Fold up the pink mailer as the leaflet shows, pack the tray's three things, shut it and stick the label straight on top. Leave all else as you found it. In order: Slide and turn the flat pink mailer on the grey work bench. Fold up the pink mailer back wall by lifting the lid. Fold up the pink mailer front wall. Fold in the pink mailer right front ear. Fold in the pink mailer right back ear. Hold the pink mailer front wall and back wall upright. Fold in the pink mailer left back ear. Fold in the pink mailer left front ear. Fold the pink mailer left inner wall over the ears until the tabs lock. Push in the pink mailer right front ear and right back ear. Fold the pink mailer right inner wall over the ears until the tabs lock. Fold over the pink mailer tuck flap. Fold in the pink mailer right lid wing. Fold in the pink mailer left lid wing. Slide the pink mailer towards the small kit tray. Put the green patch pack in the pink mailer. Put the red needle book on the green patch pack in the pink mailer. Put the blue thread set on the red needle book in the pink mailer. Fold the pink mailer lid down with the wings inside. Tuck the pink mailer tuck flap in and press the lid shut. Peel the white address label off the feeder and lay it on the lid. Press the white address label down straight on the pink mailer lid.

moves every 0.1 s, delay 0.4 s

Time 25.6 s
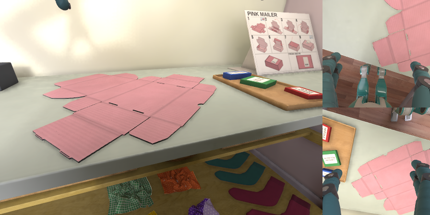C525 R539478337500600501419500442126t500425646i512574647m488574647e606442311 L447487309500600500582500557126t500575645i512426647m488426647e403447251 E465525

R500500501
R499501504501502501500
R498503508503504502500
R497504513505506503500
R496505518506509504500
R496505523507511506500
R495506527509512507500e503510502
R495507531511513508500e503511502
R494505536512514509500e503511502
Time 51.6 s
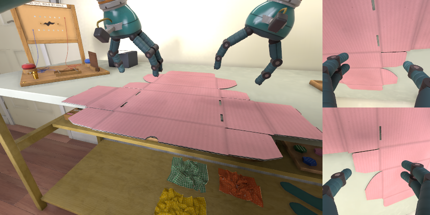C525 R552519350470592527411463526085t500448645i512551646m488551646e607477269 L487519350521593532414502550103t500561645i512440647m488440647e409491309 E517525

R521498491503503517500t500504500i500499500m500499500 L499516458501510507500
R521500490501504518500t500504500i500492499m500492499 L500517467501508505500
R519502491500504518500t500503500i500498500m500498500 L500519480502507503500
R516504494500504518500t500509500i500494500m500494500 L501521491503505502500
R511505499500504518500t500503500i500502500m500502500 L501522498504503501500
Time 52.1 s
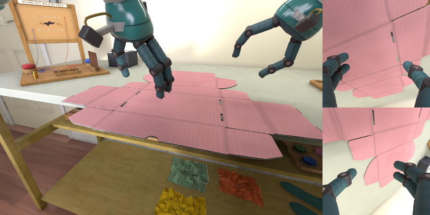C525 R559515351453577543424440525068t500455645i512541646m488541646e617483259 L490523327513593534427486566103t500561645i512440647m488440647e411489311 E517525

R506507504499504518500i500502500m500502500 L501521500504503500500
R500508509499505518500 L500514500i500499500
R497509512500505517500
R496509513500505517500
R494509514500505517500
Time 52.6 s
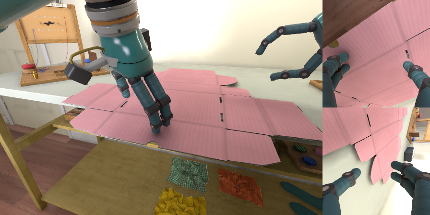C525 R568515347434557548450418529055t500463645i512535646m488535646e622492247 L490533317511592538436478573103t500561645i512441647m488440647e412495309 E517525

R490507515500504514500
R485506516501502511500
R479502517501500507500 Li500499500
R474502518501499504500
R472501519502499503500
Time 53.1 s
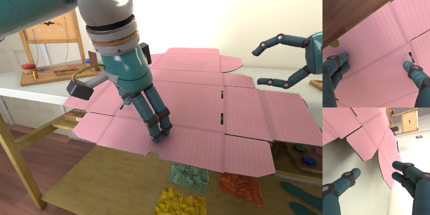C525 R566520355422531555486407533059t500461645i512538646m488538646e614506249 L491537317512591539437477574103t500561645i512440647m488440647e411497308 E517525

R472501520502499503500
R471500520502498503500
R473500518 L501497502500499500500i500499499
R483501511501499501500 L501481508499495498500
L502465515499490496500e505483509
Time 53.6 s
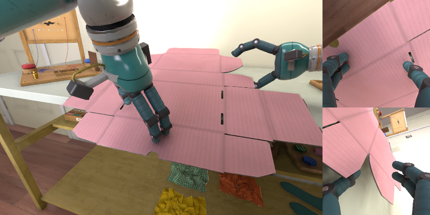C525 R553521364419521555496405531059t500461645i512538646m488538646e602509259 L491536317512591539437477574103t500561645i512440647m488440647e411497308 E517525

L505470517499486494500i500501500e508486508
L509483516498484493500
L511493516498484493500
L512498516499484493500
L513501516499483493500
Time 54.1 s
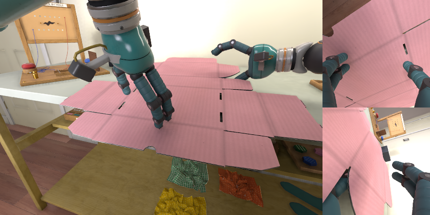C525 R544521371417517553498404529059t500461645i512538646m488538646e594508265 L491528320512591539431480569104t500561645i512439646m488440647e413493310 E517525

L513502515499483493500
L512502515499485493500
L511503514499486493500
L509507511499488495500
L507511507500492496500
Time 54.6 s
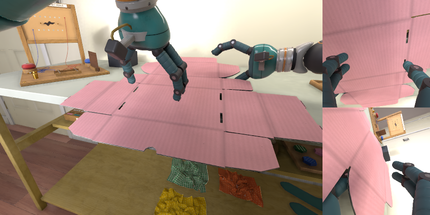C525 R544521370417517553499404529059t500461645i512538646m488538646e595508265 L497524329512591539411492544103t500560645i512440646m488440647e419495312 E517525

L503515504500496498500
L501517501
Rt500500501 L500519500
L500518500
L499515499i500500501
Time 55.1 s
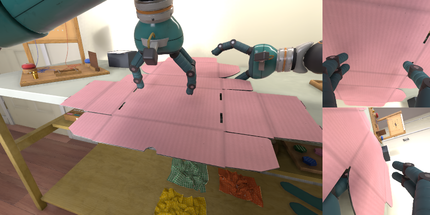C525 R544521370417517553499404529059t500461645i512538646m488538646e595508265 L502527336512591540402503521103t500560645i512440646m488440647e425499312 E517525

hold
hold
Rt500505499 Lt500500501
R500497501501500500500 L499510499499500501500
R499495497507497499500t500506499
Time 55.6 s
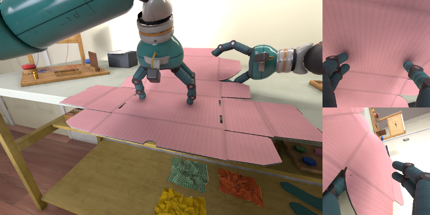C525 R544522370417517553498404529063t500458646i512538646m488538646e594509265 L503534337513590541402504520104t500561645i512440646m488440647e424503310 E517525

R498492492513494498500 Li500499501
R498491490516493498500t500506499 Lt500501500
R497492490517493498500
R497492490517493498500t500506500 L498511499
R498492489517492498500t500505500 Li500498501
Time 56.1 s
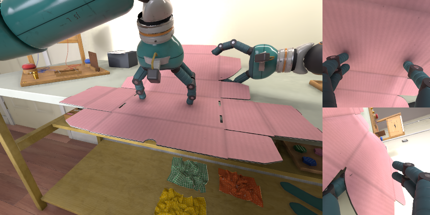C525 R544521370416515553498403524062t500459646i512538646m488538646e594509264 L503533337513590542402505520103t500561646i512441646m488440647e424503310 E517525

R498493489516492498500
R497494489516492497500
R497494489516492497500
R498495489516492497500t500503500
R498495488516491496500 Li500498500
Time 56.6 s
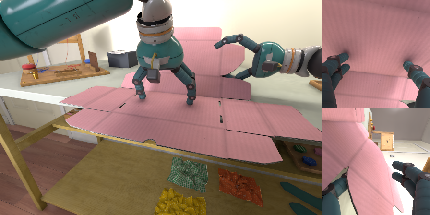C525 R542516364410502544493401490059t500462645i512538646m488538646e593512264 L503533337513590541402505520103t500561646i512441647m488440647e424503310 E517525

R497495488516491496500t500502500
R497496487515492495500
R497496487515492495500 Li500497500
R497497486515492494500
R497498485515492493500
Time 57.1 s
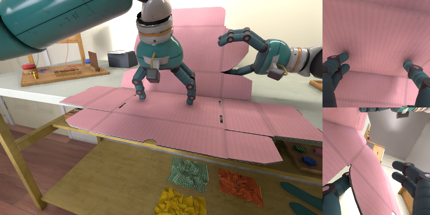C525 R541512357404496529491410458058t500462646i512538646m488538646e591510266 L503533337513590541402505520103t500561646i512441647m488440647e424503310 E517525

R496498485515493492500t500502499
R496499485515493492500e504503495 Lt500502500
R496501484515494492500
R496502484515495492500t500502500
R496503484515496491500
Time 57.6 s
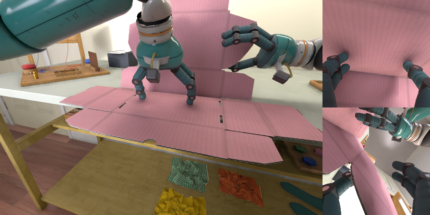C525 R539509349401500513491428432059t500462646i512538646m488538646e592509266 L503533337513590541402505520103t500560646i512440647m488440647e424503310 E517525

R496504484515496491500
R496506483515497491500 Lt500503500
R496508484516498492500
R496509484517499494500
R496510485517500494500 Lt500503499
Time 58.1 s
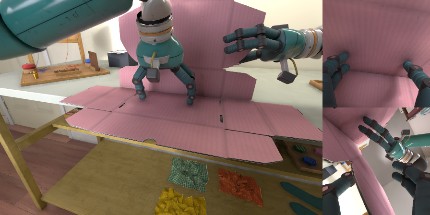C525 R537509340401513505489453412060t500460645i512538646m488538646e596511263 L503533337513590541402505520103t500560646i512440647m488440647e424503310 E517525

R495513484517500494500
R495515484517500495500 Li500497499
R496518483517500495500 Lt500503499
R495521483517501494500e501518474
R494524482516501494500 Li500497500
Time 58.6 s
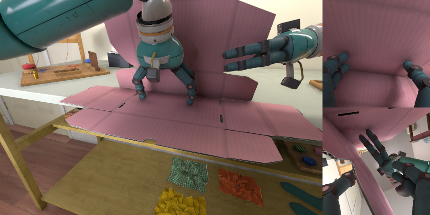C525 R534513331404525508488486402060t500461646i512538646m488538646e601516254 L503533337513590541402505520103t500561646i512440647m488440647e424503310 E517525

R494525481515500495500t500506499
R496519487508499497500t500509499
Rt500515499 L499510500t500503501
R498511497497499499500t500521500
Rt500524499 Lm500499500
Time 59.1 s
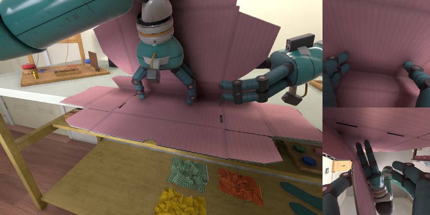C525 R532521322407530519487522403065t500456646i512538646m488538646e603525241 L503534337513590541402505520104t500561645i512440646m488440647e424503310 E517525

Rt500526499 Li500497501
R497511496t500528499 Lm500498499
Rt500530498
R498510497494498500500t500532497 Li500496501
R501500507488498502500t500533496 Lm500497499
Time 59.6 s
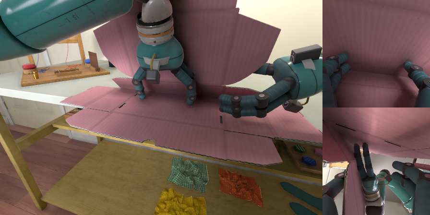C525 R531524319407530523488533406072t500448645i512538646m488538646e603527237 L503533337513590542402504521104t500561646i512440646m488441647e424503310 E517525

R504490517481498503500t500533495 Lm500496499
R506485522479499504500t500528495
R508482523480500505500 Lt500503499
R509484524481500506500t500511496 Lm500499500
R508488524481500506500t500503499 Li500499500m500501500
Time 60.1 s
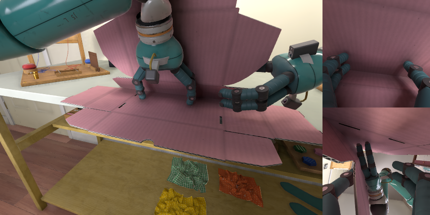C525 R532521322407530520488525404059t500462646i512538646m488538646e603526239 L503533337514590542403505522103t500561646i512440647m488441647e424503310 E517525

R507492524482501506500t500495501
R507494524483502506500t500491502 Lt500501500m500502500
R506498524484502507500t500488502 Lt500495501i500504501m500505501
R506501523485503509500t500487502 Lt500490502i500507502m500508502
R509503520487504509500t500487502 Lt500489502i500508502m500508502
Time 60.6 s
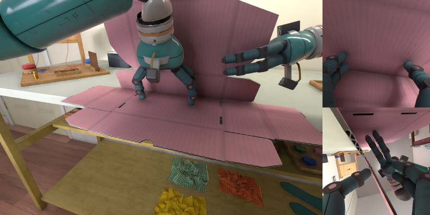C525 R535513334404525509488488401039t500482642i512538646m488538646e600515255 L503533337513590541402505521106t500562645i512438647m488439646e424503310 E517525

R515503516490505509500 Lt500491502m500505501
R524504508494506508500t500494501 Lt500492501i500508501m500501500
R533505500499508507500 L500509500t500494500i500507501m500499499
R540506492504509506500 L500502500495499501500t500496500i500506501m500497499
R541506485507509505500 L501495501491499502500t500497500m500496499
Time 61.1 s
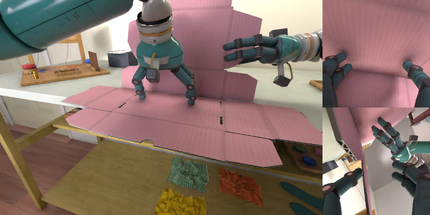C525 R540512345401512508487460409056t500465645i512538646m488538646e594508266 L503533337513590541402504521102t500560646i512436646m488446648e424503310 E517525

R534504477508510504500e517525461 L502491504489500503500t500500501
R522503469508509501500e515529452 L503491506488500504500t500505500i500499500m500495500
R509502460509508498500e514529444 L504496508486500505500m500496500
R500501454509508497500 L505500509486500504500e517489507
R494500450509508496500 L504504507488500503500e512490506
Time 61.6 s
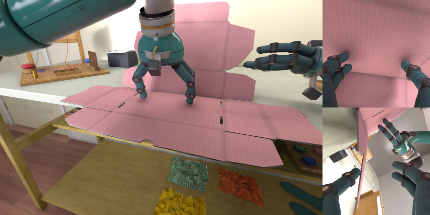C525 R559514342403499524478461410059t500461646i512538646m488538646e600513257 L503532337510594533402504520097t500557646i512441647m488444647e426502311 E517525

R491500449509507496500 L502509505491500502500e508492504
R489501449509507496500 L501513503494500502500e503494502
R488503451508508496500 L500513502497500501500e500498501
R484507453508509496500 L500510500
R479510457508509497500
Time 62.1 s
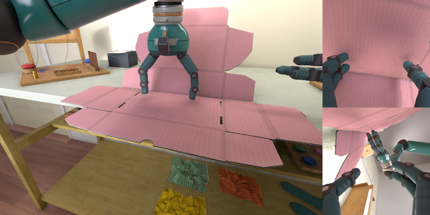C525 R561515318408499539462478410059t500461646i512538646m488538646e607528226 L505532340503600509402501519104t500561646i512440647m488440647e434496315 E517525

R473513460507509498500
R470516462506510498500e460508443 Lt500499500
R469517463506511498500
R468518464507511498500
R468518464507511498500
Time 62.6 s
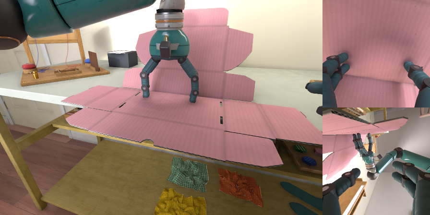C525 R553518293416499554446495416059t500461646i512538646m488538646e602535191 L506534341503600505402502520105t500562645i512440646m488440647e435494316 E517525

R471516467506510499500
R482510480503506499500
Lt500499501
hold
hold
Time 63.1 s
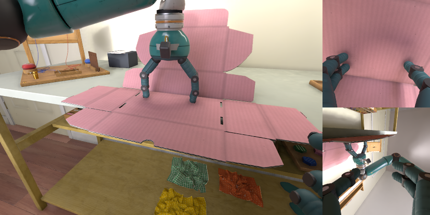C525 R536528272429494571429507430059t500461646i512538646m488538646e576535159 L505534341503600505402502519105t500562645i512440646m488440647e435494316 E517525

Lt500498501
Li500501501
hold
hold
hold
hold
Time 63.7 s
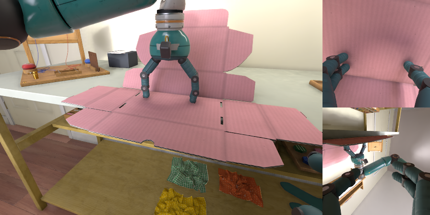C525 R533529269432493573427509432059t500461646i512538646m488538646e567532152 L506534341502600505402501519105t500561646i512439646m488440647e435494316 E517525

Re507499500
Re523495500 Lt500498500
Re534492500
R500501501e536490502
Re534490504 Li500502500
Re531490505
Re529490506
Re526490507 Li500503501
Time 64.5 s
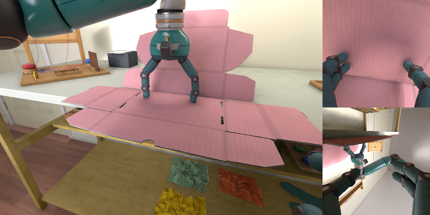C525 R533529269432493573427509432059t500461646i512538646m488538646e576530152 L506534341503600505402502519104t500561645i512439647m488440647e435494316 E517525

Re523491507
R496505502501501500500e512498507
R481518507504504498500
R467529512507507496500
R461532515508507495500 Li500504502m500500499
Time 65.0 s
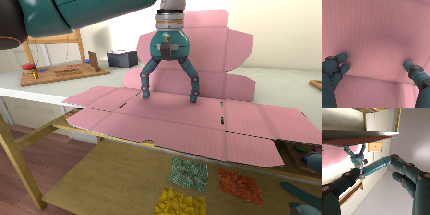C525 R533529269432493573427509432059t500461646i512538646m488538646e593525155 L506534341502600505402501519105t500561645i512439646m488440647e435494316 E517525

R461530515507507495500
R466524518505506496500
R470518521504504497500 Lt500498501
R476510526
R481502528
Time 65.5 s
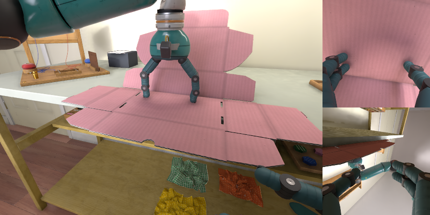C525 R519541274438488578422520441059t500461646i512538646m488538646e571536158 L506534341503600505402502519104t500561645i512439646m488440647e435494316 E517525

R485495526500501500500
R488489520499502500500 L498509500i500505502m500500501
R493480512497502500500
R499472506495502500500 Li500505501
R502469505493501501500e579496550
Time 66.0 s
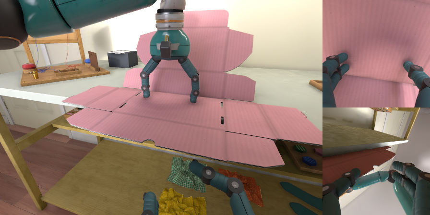C525 R505547286442486580419526447059t500461646i512538646m488538646e560542168 L506534341503600505402502519104t500561645i512439647m488440646e435494316 E517525

R504469508492499502500e578489566
R506473514490498501500t500498500e561483569 Lt500498501i500505501
R507476519489498500500
R508480524488497499500t500495500
R510484528488495499500
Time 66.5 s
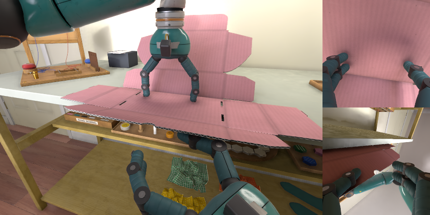C525 R502536292445491583417521448058t500462645i512538646m488538646e580544185 L506533341503600505402502520105t500561645i512440647m488440647e435494316 E517525

R512490530488494499500t500493501
R513497531487494498500t500492501 Lt500498501
R513505531488493495500t500491501 Li500506502
R512509528490493494500t500491501
R508506518494496496500t500490501
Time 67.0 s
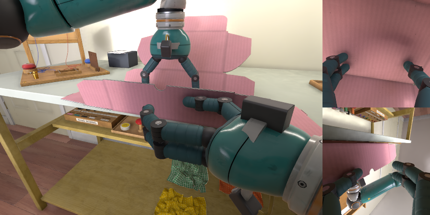C525 R506524301441508580420507440055t500465645i512538646m488538646e606531220 L506534341502600505402501519105t500561646i512439646m488440647e435494316 E517525

R503500505 Lt500498500
R498494490t500490501
R494490479500500500500t500491501
R491493473500498500500
R490499471500497500500t500497500 Li500507501
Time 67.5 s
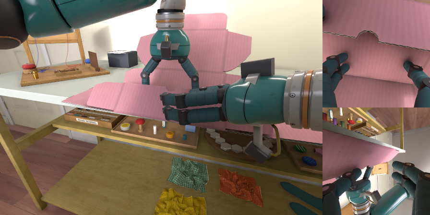C525 R511525313433527570428500431057t500463645i512538646m488538646e617510240 L506534341503600505402501519104t500561646i512439647m488440647e435494316 E517525

R491504470500496501500t500499500
R492505473500495501500t500501499
R495502485t500504499
Rt500506499
Rt500505500
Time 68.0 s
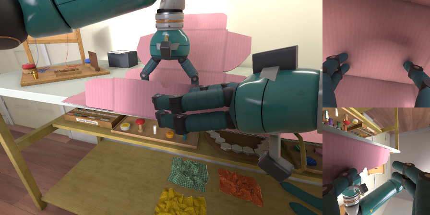C525 R507523299432528567430501429066t500455646i512538646m488538646e618513235 L506534341503600505402502519105t500561645i512439647m488440647e435494316 E517525

R500501501
hold
R504501500499499499500 Lt500497501
R517503497497497496500
R528506494495494494500
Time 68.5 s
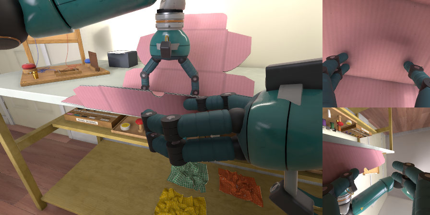C525 R505523293429527565433500426061t500459645i512538646m488538646e618514233 L506534341503600505402502519105t500562645i512440646m488440647e435494316 E517525

R531506493494493493500
R532506494494493493500 L498509499
R532506494495493493500 Lt500496501
R531506495495493493500
R529506497495493493500
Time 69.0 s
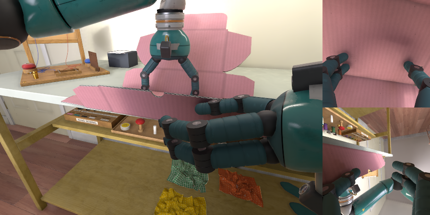C525 R512525292428534560436501423059t500461645i512538646m488538646e625503232 L506534341503600505402502519105t500562646i512440646m488440647e435494316 E517525

R525504502495494494500
R518502511497495496500
R512501519498496498500 Lt500495500
R505500525499497499500 Li500507502
R500499527500497499500t500499500
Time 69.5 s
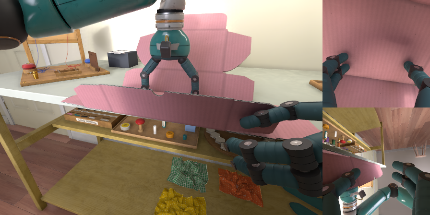C525 R529528288426549547447501415059t500461645i512538646m488538646e634474229 L506534341503600505402502519105t500562646i512440646m488440647e435494316 E517525

R495500526500497499500
R491500525500497500500t500497500
R486500521500497500500
R482500517500497500500t500497500
R480500512499496500500
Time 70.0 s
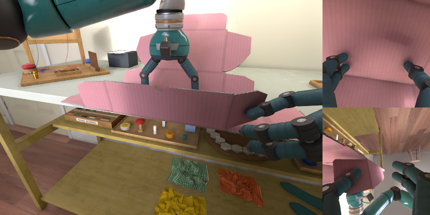C525 R535529298425553540453500412058t500463645i512538646m488538646e631458240 L505534341503600505402502519105t500561645i512439646m488440647e435494316 E517525

R481500509499496500500 Lt500495502
R488500505
R502501501500498500500i500495500m500495500
R523501497500495500500t500500501
R539501494500493500500 Li500508501
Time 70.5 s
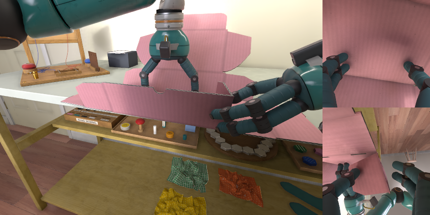C525 R526528308423553535459500409060t500460645i512538646m488538646e622454254 L505534341503600505402502519104t500561645i512440647m488440647e435494316 E517525

R545501493500492500500i500495500m500495500
R544501495500492500500i500495500m500495500e506486486
R540501499500493500500t500500499e508498487
R535502505500495500500i500496500m500496500e508506490
R528502514500497500500i500495500m500495500e505509496
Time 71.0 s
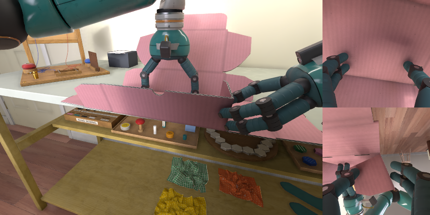C525 R535528307420553527468500405056t500460646i512533646m488534646e620444253 L505534341503600505402502519104t500561646i512440647m488440647e435494316 E517525

R522502522e502511502
R518502528499501500500i500496500m500496500e498511508
R515502532500503500500i500496500m500496500e494508513 Li500508502
R514502533500503500500i500496500m500496500
R514501534500503500500i500496500m500496500
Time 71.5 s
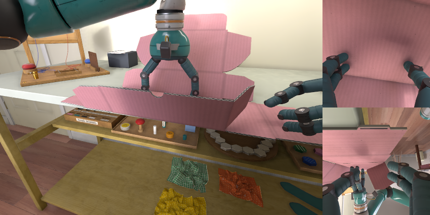C525 R553529308417553520477500403051t500460645i512528646m488528646e624445249 L506534341503600505402502519104t500562646i512440646m488440647e435494316 E517525

R514501534500503500500i500496500m500496500 Lt500494500
R514501533500503500500i500496500m500496500
R514502534500503500500i500496500m500496500
R512502535i500496500m500496500 Li500508502
R507503536500502500500i500496500m500496500
